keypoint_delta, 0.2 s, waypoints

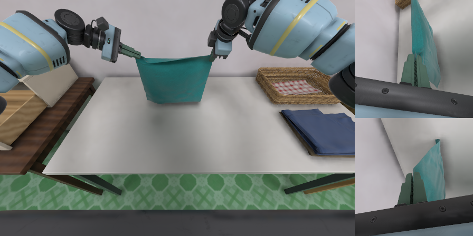R 147 239 534, -7 85 52, -5 52 -85, 2. L -164 226 527, 80 52 30, -18 69 -70, 2. Base. Head 0 50. Camera 544, 0 77 64, 100 0 0

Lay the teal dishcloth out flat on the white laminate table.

R501539462499501497499496505 L499540463504492503502498497 B500499500
